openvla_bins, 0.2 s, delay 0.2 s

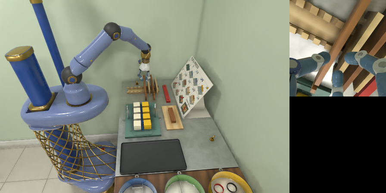R 4 -135 1345, -2 81 59, 100 0 3, 26, tips 0 -21 147, 18 10 146, -18 10 146. Base. Camera 817, -2 -80 -60

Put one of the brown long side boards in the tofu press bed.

128 128 128 128 128 128 46 128 128 128 128 128 128 128 128 128 128 128 128
